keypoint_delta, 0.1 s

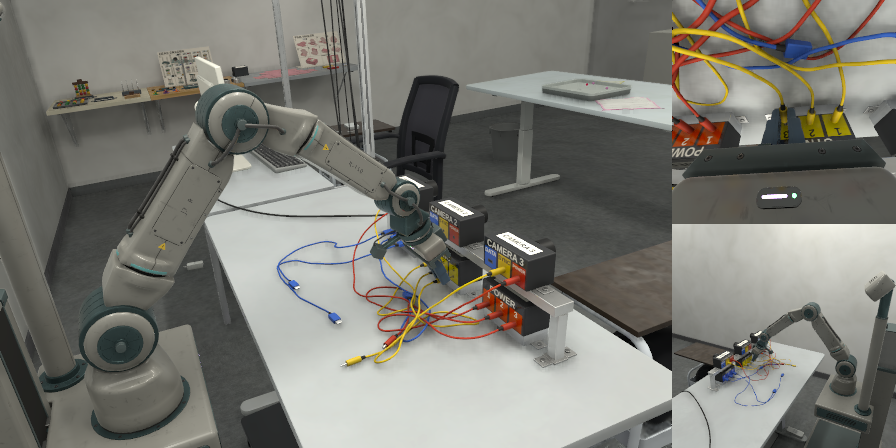R 173 561 969, 40 90 16, -37 0 93, 9. Base. Camera 609, -4 40 92, 100 9 0

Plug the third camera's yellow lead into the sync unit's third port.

R506500503497500508504500491
